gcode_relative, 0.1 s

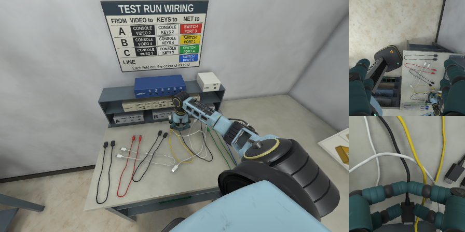R 486 -384 40, -3 1 -100, 60 80 0, 0, tips 19 -5 109, 19 7 109, -19 16 107, -19 -14 107. L 500 277 574, 0 0 -100, 91 -43 0, 112, tips 19 66 131, 19 -66 131, -19 -66 131, -19 66 131. Base. Head -38 45. Camera 118 -51 647, 56 -44 -71, -62 -79 0

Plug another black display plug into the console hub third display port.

T1 G91 G1 X3.1 Y5.2 Z21.0 A-0.7 B-0.5 C1.9 S0.4
